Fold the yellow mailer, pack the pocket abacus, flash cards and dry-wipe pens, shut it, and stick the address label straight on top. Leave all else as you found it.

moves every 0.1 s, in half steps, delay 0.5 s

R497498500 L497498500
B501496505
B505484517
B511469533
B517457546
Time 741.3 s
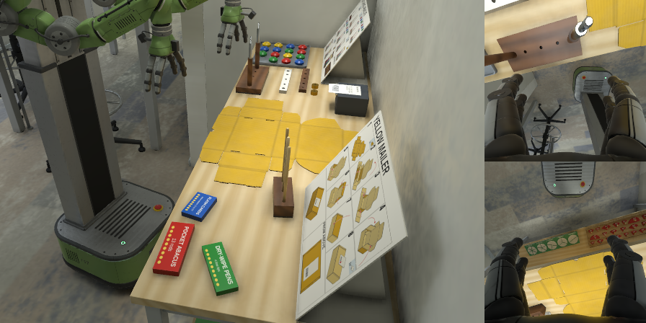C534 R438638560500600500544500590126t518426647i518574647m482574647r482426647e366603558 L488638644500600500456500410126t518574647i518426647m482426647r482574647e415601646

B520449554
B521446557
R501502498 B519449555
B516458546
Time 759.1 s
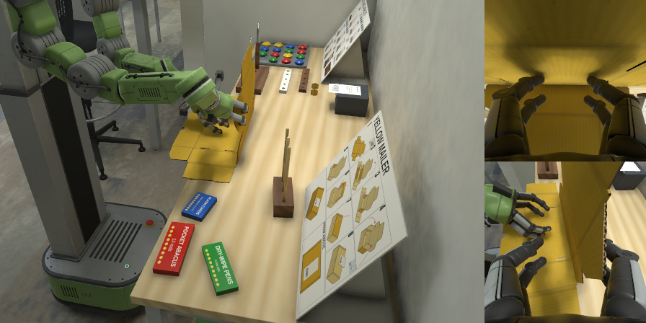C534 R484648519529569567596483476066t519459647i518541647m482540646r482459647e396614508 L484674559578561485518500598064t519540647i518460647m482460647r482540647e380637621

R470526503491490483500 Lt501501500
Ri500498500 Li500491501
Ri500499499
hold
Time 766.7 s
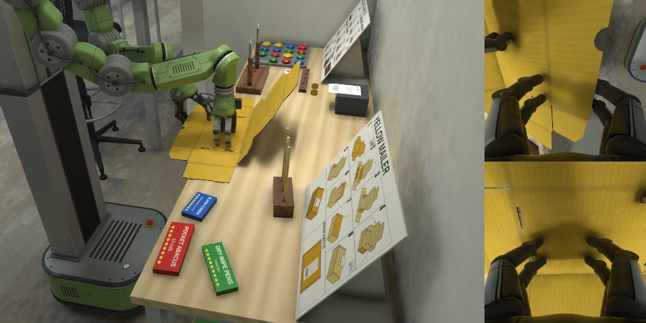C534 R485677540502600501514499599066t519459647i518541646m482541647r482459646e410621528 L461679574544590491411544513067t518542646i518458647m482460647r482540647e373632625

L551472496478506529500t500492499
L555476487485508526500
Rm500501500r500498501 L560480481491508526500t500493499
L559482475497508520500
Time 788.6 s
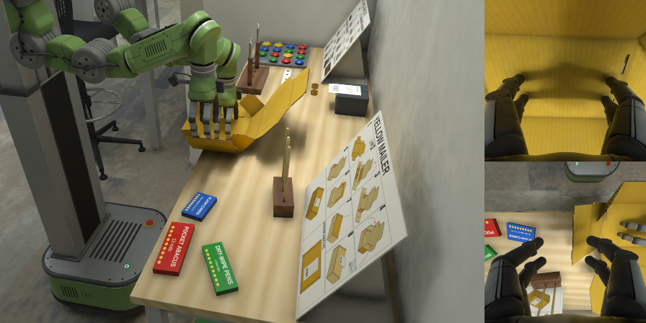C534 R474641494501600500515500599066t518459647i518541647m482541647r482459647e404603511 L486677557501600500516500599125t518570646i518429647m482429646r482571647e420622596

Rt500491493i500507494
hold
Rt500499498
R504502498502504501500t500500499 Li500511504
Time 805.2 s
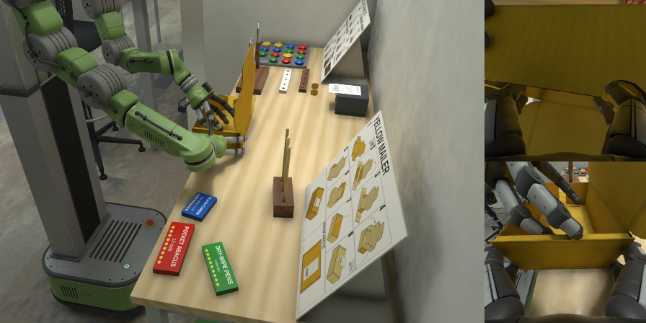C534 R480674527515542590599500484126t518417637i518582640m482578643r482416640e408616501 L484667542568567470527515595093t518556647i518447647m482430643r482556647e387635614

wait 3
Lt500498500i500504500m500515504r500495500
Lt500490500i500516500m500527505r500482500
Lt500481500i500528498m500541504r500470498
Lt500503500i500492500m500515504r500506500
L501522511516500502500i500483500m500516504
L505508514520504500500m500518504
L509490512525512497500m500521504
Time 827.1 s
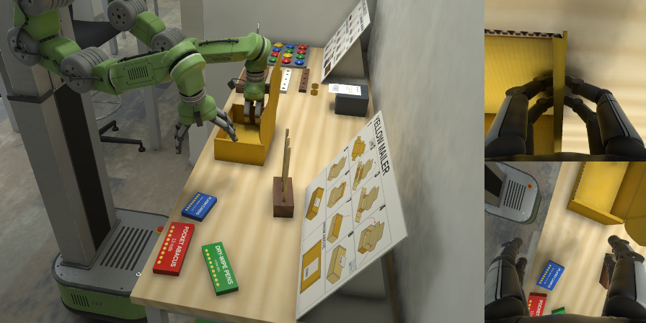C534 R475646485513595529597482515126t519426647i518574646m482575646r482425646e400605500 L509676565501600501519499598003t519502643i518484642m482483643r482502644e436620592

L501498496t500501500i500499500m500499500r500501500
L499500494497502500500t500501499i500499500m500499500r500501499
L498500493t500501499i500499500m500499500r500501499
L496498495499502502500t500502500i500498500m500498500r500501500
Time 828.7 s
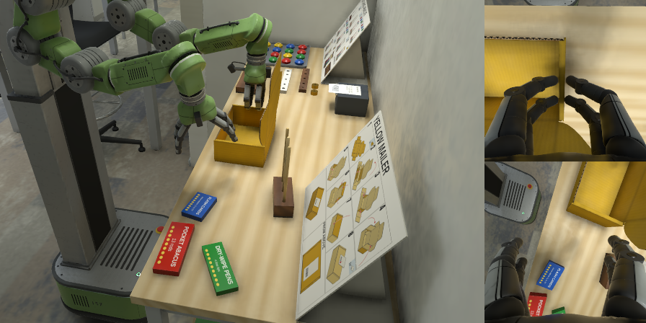C534 R475646485513595529597482515126t519426647i518574646m482575646r482425646e399605500 L509657564501600500521500598014t519511644i518481644m482482644r482509645e439612591

L497500500i500503501m500503501r500495500
L497502500t500495500i500504500m500504500r500495500
L498504499500502500500t500496500i500505500m500505500r500495500
Lt500496500i500505500m500505500r500495500
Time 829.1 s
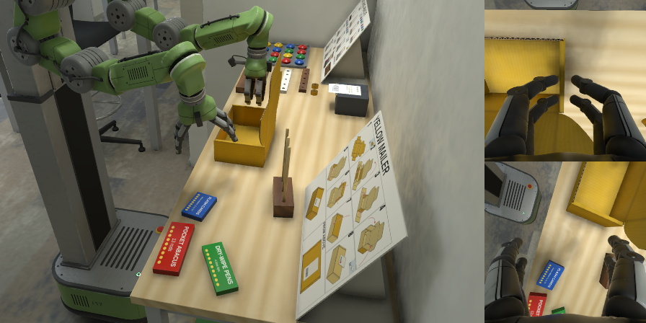C534 R475646485513595529597482515126t519426647i518574646m482575646r482425646e399605500 L509656564500600500521500598019t519517646i518482646m482482646r482517646e439611591

L498502499t500496500i500505500m500505500r500495500
Lt500496500i500505500m500505500r500495500
L497502500t500496500i500505500m500505500r500496500
L499508502t500497500i500505500m500505500
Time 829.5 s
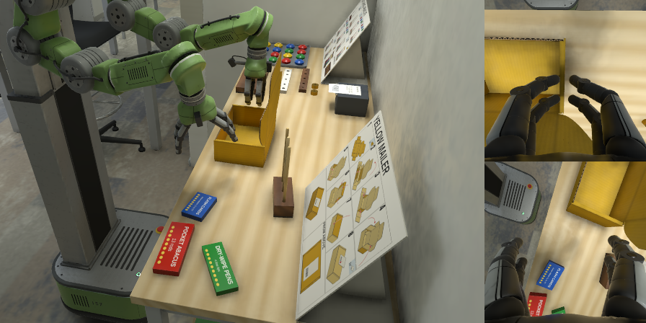C534 R475646485513595529597482515126t519426647i518574646m482575646r482425646e399605500 L509656564500600500521500598009t519511646i518486646m482486646r482511647e439612591

L499522502t500498499i500504498m500504498r500496498
R498498499498494499500 L499530502t500489495i500517492m500517492r500482491
R498496496495480496500e508510496 L496538502t500492496i500510495m500510495r500487494e499508502
R500494493492470494500 L498544503t500496498i500503499m500504499r500493497
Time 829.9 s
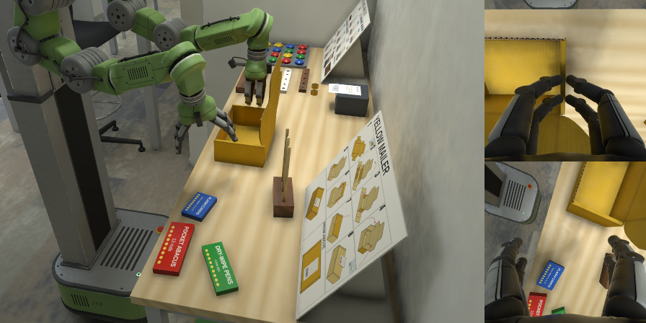C534 R475646485513595529597482515126t519426647i518574646m482575646r482425646e399605500 L509657563500600500521500598000t519507646i518491647m482491647r482506647e439612591

R505494494490466493500 Lt500497498m500502500r500493497
R508494493490466493500e504500498 L498522503t500494498i500505500m500505499r500489496e497520500
R508496493492464494500e507504498 L497486498i500505500
R505494494492464494500 L491464476t500492497i500506499m500507498r500488495
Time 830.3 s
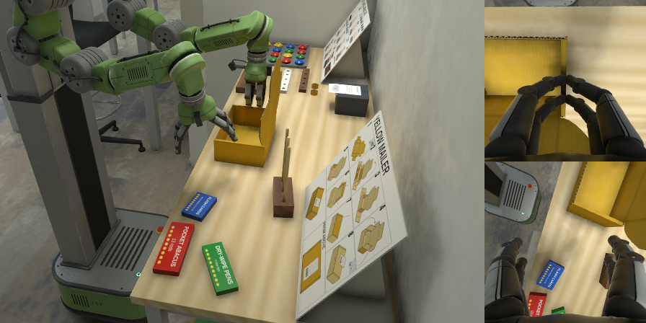C534 R474645485513595529596481521126t519426647i518574646m482575646r482425646e400606500 L509659563501600499521500598000t519506647i518496644m482496644r482506647e439613591

R499488492492466491500 L485466438t500492497i500509497m500509497r500487495
R490490493492466491500 L472484411t500491496i500511496m500511496r500486494
R490490490492466491500 L469492398i500512495m500512495r500485493
R494492491492466494500 L473496397t500490495i500513494m500513494r500484492
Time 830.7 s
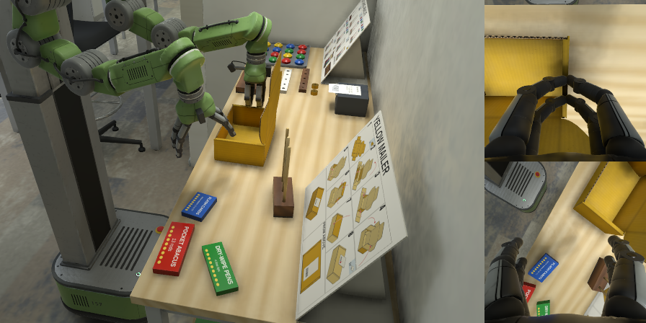C534 R474644483512596526588478543126t519426647i518574646m482575646r482425646e402607499 L509659562501600500521500598000t519507647i518495644m482495645r482507647e439613591

R500494493492466494500e508496496 L478498400t500489495i500515493m500514493r500482491e509490449
R502494494490466493500 L480500401t500488494i500516492m500516492r500481490
R499492494490466493500 L478498400t500494497i500508497m500508497r500489495
R498490493492466491500 L477496402t500497499i500503499m500503499r500494497
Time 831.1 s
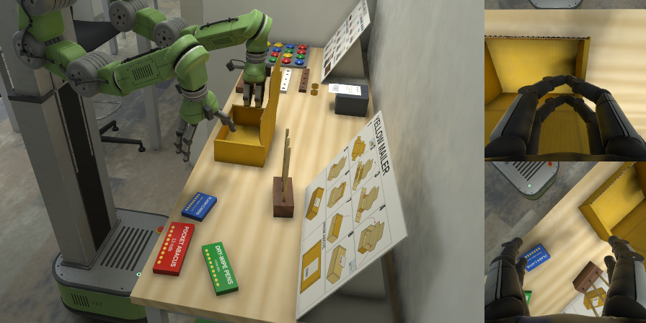C534 R474642481511597522570476567126t519426647i518574646m482575646r482425646e402607499 L505655546500600500521500598000t519505647i518494646m482495646r482506648e440608583

R496490492492466491500 L475498405r500495497
R496492492490466493500e500494500 L480506421t500497498i500503498m500503498
R498492493492466494500 L487520455
R498494496494472495500 L495530486t500497498
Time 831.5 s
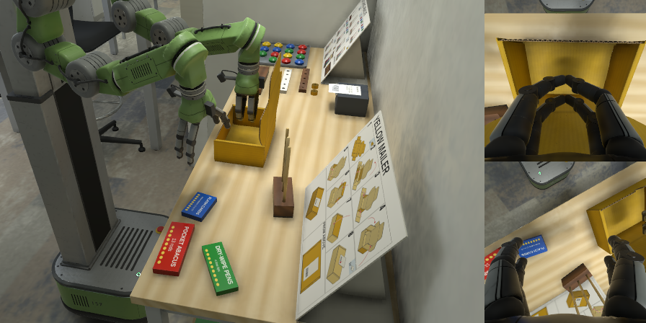C534 R475641479511598519550478584126t519426647i518574646m482575646r482425646e403607499 L501655524499600501521499598000t519505647i518494646m482495646r482505648e441605572

R499496502495486496500 L500532503i500503499m500503499
R499498504498496499500 L501526506
L498532506t500494497i500506497m500506497r500490495
L498538506i500506498m500507498r500490496
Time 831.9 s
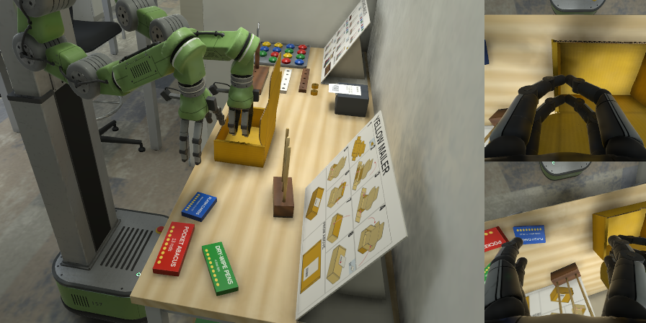C534 R474640477512598516529481594126t519426647i518574646m482575646r482425646e403607499 L497656509499600501521499598000t519506647i518493646m482494646r482506647e443600562

L498538506i500506499
Lt500493498i500507499m500507498r500488496
L498538509t500492497i500508498m500508497r500487495
Lt500491496i500510497m500510496r500485493
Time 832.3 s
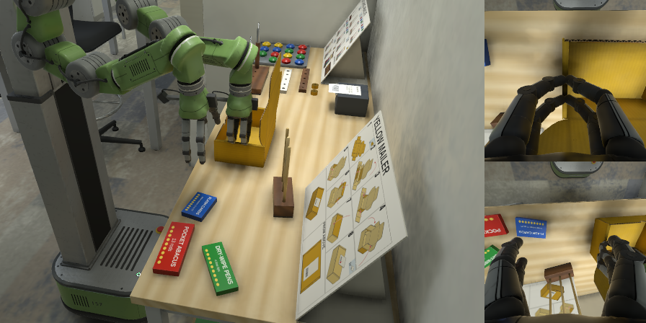C534 R474639476512598515519483597126t519426647i518574646m482575646r482425646e403607499 L497659507500600499521501598000t519506646i518494645m482494645r482506647e443602562

Lt500490496i500512496m500512496r500483493
Lt500489495m500513495r500482492
Lt500488495i500514495m500514494r500481491
Li500515494m500515493r500479490
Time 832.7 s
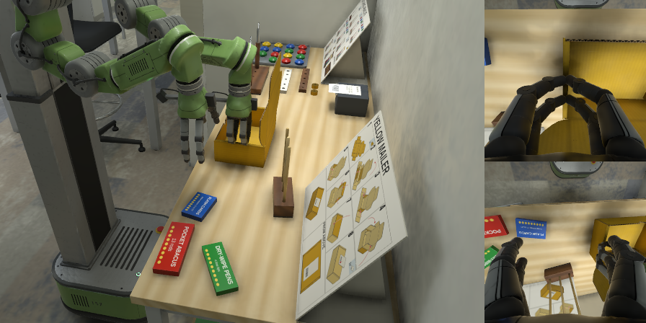C534 R474639476512598515519483597126t519426647i518574646m482575646r482425646e403607499 L497660507501600499521501598000t519506646i518494644m482495645r482507647e443602562

R507502498 Lt500487494i500516494m500516493r500478490
R510504497 Lt500486493i500518493m500518492r500477489
R510504497 Lt500485493i500519492m500519491r500476488
Lt500484492i500520491m500520490r500474487
Li500521490m500521489r500473486
Lt500483491i500522489m500522488r500472485
Lt500482490i500523488m500523487r500471483
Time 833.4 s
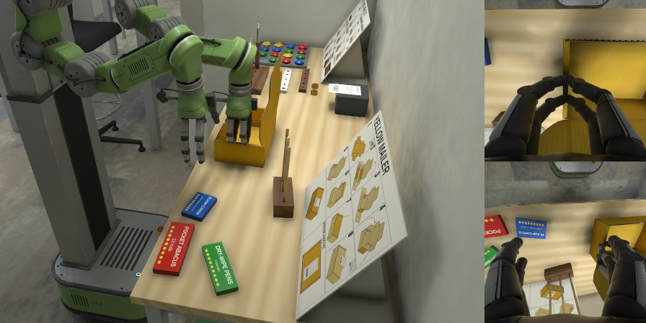C534 R474639476512598515520483597126t519426647i518574646m482575646r482425646e404607498 L497660507501600499521501598000t519505646i518495644m482495645r482507647e443602562

L497526510t500485492i500520490m500520489r500474486
L499498512t500502498i500502498m500501498r500494495
L497472528502502501500t500523501i500478502m500477502r500520500
L497452563497500498500t500529501i500468502m500468502r500531500
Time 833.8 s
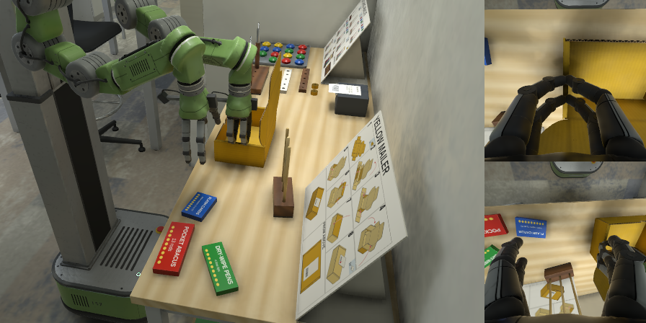C534 R474639476512598515519483597126t519426647i518574646m482575646r482425646e404607498 L497660507501600499521501598000t519505646i518495645m482495645r482507647e443602562

L492446600495500496500t500526501i500471502r500529501e473526568
L490456621495500496500e470534575
L496466628494500498500e473528575
L500472628494500498500
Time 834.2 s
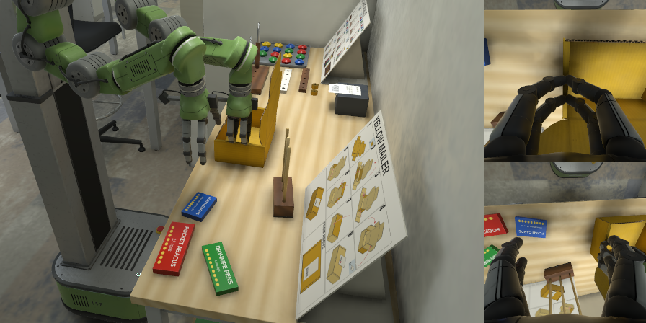C534 R476640475512598515520483596126t519426647i518574646m482575646r482425646e404608498 L497658509500600500521500598004t519512646i518492644m482491645r482509646e442602563

L506478628495502496500
L513484628495502496500
L517486629494500495500
L516488631492500497500
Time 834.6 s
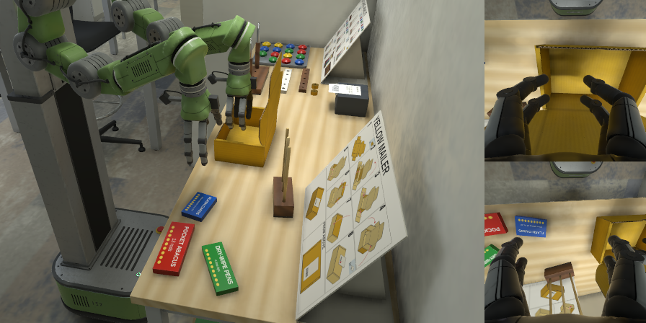C534 R475640476512598515519483597126t519426647i518574646m482575646r482425646e403607498 L496649528503600496521504598057t519537647i518464647m482464647r482536647e435608579

L515488632494502495500
L516488631494500495500
L513490605494500495500
L506496555
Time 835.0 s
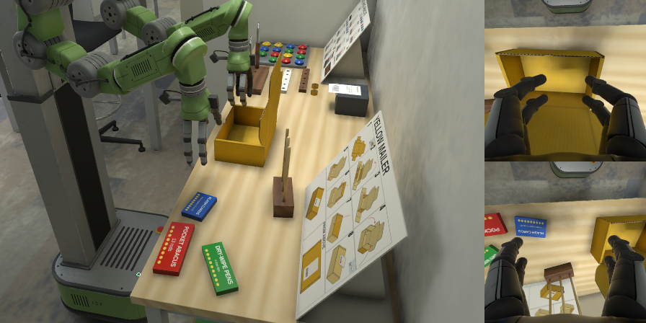C534 R475640476512598515520483597126t519426647i518574646m482575646r482425646e404607498 L499645554506599490522508597059t519538647i518463647m482463647r482537647e429611593

L501500516
hold
hold
hold
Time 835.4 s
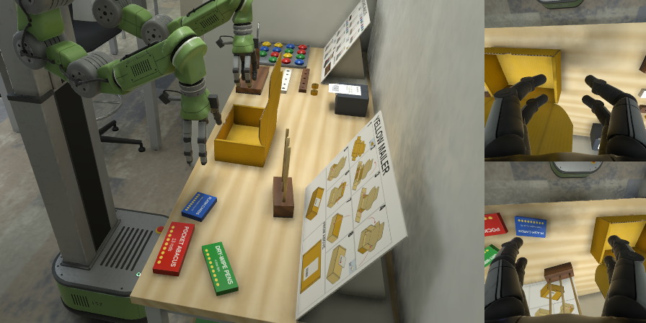C534 R475640476512598515520483597126t519426647i518574646m482575646r482425646e403607498 L503642582510598483523514596059t519538647i518463647m482463647r482537647e427612603

R490504464499524502500t500502500i500497500m500497500r500503500
R480508427498548506500t500508500i500491500m500491500r500509500
R476512409498558509500t500512500i500487500m500487500r500512500
R475514408498560509500t500510500i500488500m500488500r500512500
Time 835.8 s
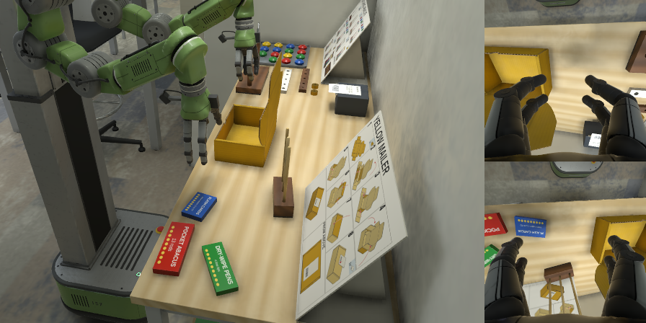C534 R475640476512598515520483597126t519426647i518574646m482575646r482425646e404607498 L503642584511598483523514596059t519538647i518463647m482463647r482537647e427613604

R475514408498560509500t500507500i500488500m500488500r500512500
R476512409497560508500t500505500i500488500m500488500r500512500
R475510411497560508500t500505500i500488500m500488500r500512500
R475512411497560508500t500506500i500489500m500489500r500512500
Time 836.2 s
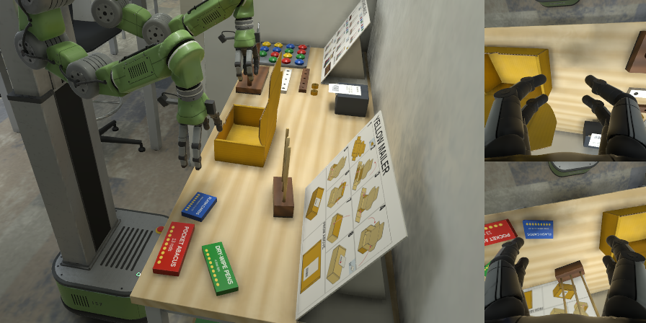C534 R473641466512599512541484590120t519432647i518568647m482568647r482432647e404607495 L503642584511598483523514596059t519538647i518463647m482463647r482537647e427613604

R476512409497560508500t500508500i500495500m500495500r500505500
R478512410497558508500t500509500i500496500m500496500r500505500
R478512410496558509500t500509500
R477512412496558509500t500501500i500492500m500492500r500508500
